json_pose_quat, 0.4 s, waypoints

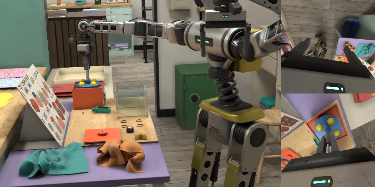R 352 -660 209, 0 0 -100, -66 -75 0, 15. L 340 420 444, 0 0 -100, 84 -54 0, 110. Base. Camera 1163 1462 697, -45 -85 -27, -88 47 -4
{"right": {"position": [0.352, -0.660, 0.209], "rotation": [0.001, -0.936, 0.351, 0.001], "gripper": 0.015}, "left": {"position": [0.340, 0.420, 0.444], "rotation": [0.001, 0.876, 0.482, -0.001], "gripper": 0.110}, "base": [0.000, 0.000, 0.000]}

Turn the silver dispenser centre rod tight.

{"right": {"position": [0.352, -0.659, 0.209], "rotation": [0.001, -0.674, 0.739, -0.002], "gripper": 0.000}}
